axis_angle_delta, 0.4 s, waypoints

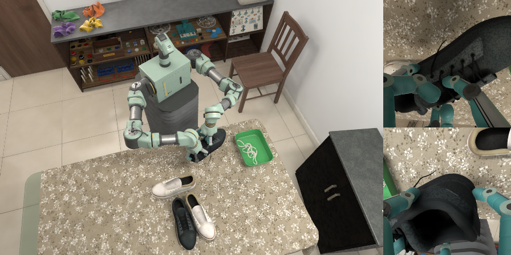R 511 -158 246, -1 21 -98, -85 -52 -10, 90, tips 0 -55 147, 45 24 146, -48 24 147. L 498 -69 283, 2 -14 -99, -4 99 -14, 9, tips 0 0 147, 16 -9 109, -16 -10 109. Base. Camera 994 -568 1564, -41 32 -85, 64 77 -1

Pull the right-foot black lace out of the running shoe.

right position: 0.0 0.0 0.1; rotation: 1.00 0.06 -0.03 0.4; gripper: 7.5; thumb: -0.1 2.7 -0.4; index: -2.5 -1.8 -0.5; middle: 3.0 -2.5 -0.9
left position: 0.1 -1.2 0.1; rotation: -1.00 -0.04 0.01 4.9; gripper: 0.9; thumb: 0.0 0.0 0.0; index: 0.0 0.0 0.0; middle: 0.0 0.0 0.0
base: 0.0 0.0 0.0
